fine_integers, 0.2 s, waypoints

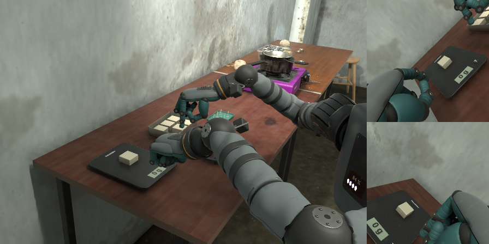R 358 -439 144, 34 -4 -94, 87 -37 33, 0, tips 21 44 80, 17 48 125, 6 44 74, -10 40 66, -22 39 60. L 438 -241 122, 13 -22 -97, -47 84 -26, 0, tips 33 -78 95, 29 -110 121, 5 -40 64, -10 -38 59, -22 -38 55. Camera 580 417 563, -23 -88 -42, -97 23 4
35752,-43941,14395,23984,16184,3865,0,2080,4407,8021,1719,4774,12451,605,4366,7425,-1021,4017,6580,-2193,3868,5981,43838,-24124,12181,-7671,29509,-3857,0,3276,-7769,9463,2858,-10979,12132,525,-4011,6385,-988,-3765,5874,-2206,-3757,5460

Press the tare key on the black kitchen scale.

done
